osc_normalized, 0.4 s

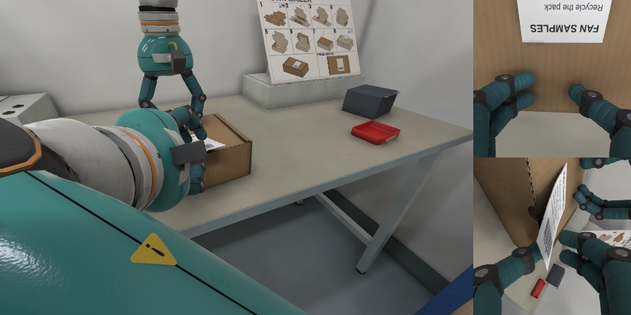R 443 58 107, 90 -13 -41, 43 25 87, 12, tips 0 -15 145, 12 14 146, -12 15 147. L 579 120 94, 1 0 -100, -46 89 -1, 34, tips 0 25 145, 12 -26 146, -12 -25 147. Base. Head 0 33. Camera 196 0 252, 84 0 -55, 0 -100 0

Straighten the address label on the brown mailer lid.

[0.006, 0.003, 0.008, 0.000, 0.000, 0.000, 0.26, 0.000, -0.140, -0.001, 0.000, 0.104, 0.001, 0.000, 0.104, -0.006, 0.000, 0.000, 0.000, 0.000, 0.000, 0.000, 0.37, 0.000, 0.007, 0.000, 0.000, 0.000, 0.000, 0.000, -0.008, 0.002, 0.000, 0.000, 0.000, 0.000, 0.000]
